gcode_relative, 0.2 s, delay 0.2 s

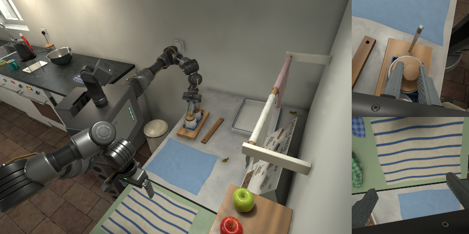R 360 -331 332, 0 0 -100, -98 18 0, 110. L 384 311 153, -11 -57 -82, -98 20 0, 23. Base. Camera 710 -655 1026, -30 69 -66, 95 28 -14

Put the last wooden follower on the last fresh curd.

T2 G91 G1 X-0.5 Y0.7 Z-7.0 A0.2 B-0.1 C0.0 S18.3
